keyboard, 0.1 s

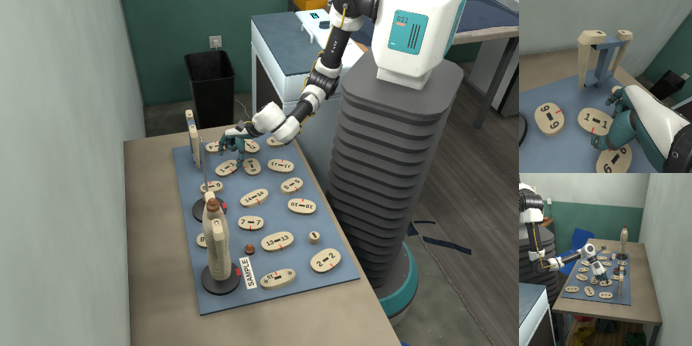R -99 922 1068, -24 94 -24, -71 0 70, 46, tips 15 5 124, 15 89 125, 7 43 74, -10 40 66, -21 39 59. Base. Camera 979, 0 68 73, 100 0 0

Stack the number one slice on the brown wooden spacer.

> a1 f2 w1 x2 thumb 0 -2 0 index 0 3 0 little -1 1 2
